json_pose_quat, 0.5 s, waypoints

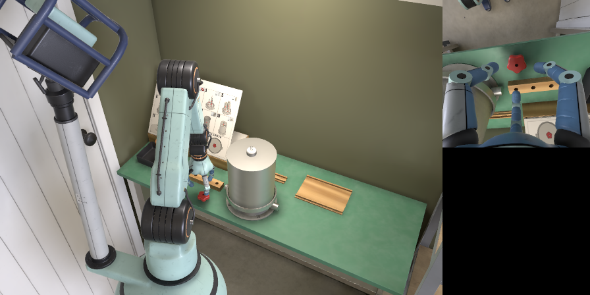R 366 78 85, 0 0 -100, 76 65 0, 68, tips 0 -42 147, 36 21 146, -36 21 146. Base. Camera -605 -400 1203, 70 28 -65, 33 -94 -5
{"arm": {"position": [0.366, 0.078, 0.085], "rotation": [0.001, -0.416, -0.909, 0.001], "gripper": 0.068, "thumb": [0.000, -0.042, 0.147], "index": [0.036, 0.021, 0.146], "middle": [-0.036, 0.021, 0.146]}, "base": [0.000, 0.000, 0.000]}

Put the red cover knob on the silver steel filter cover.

{"arm": {"position": [0.365, 0.079, 0.028], "rotation": [0.000, -0.410, -0.912, -0.002], "thumb": [0.000, -0.042, 0.146], "index": [0.037, 0.021, 0.147], "middle": [-0.037, 0.021, 0.146]}}
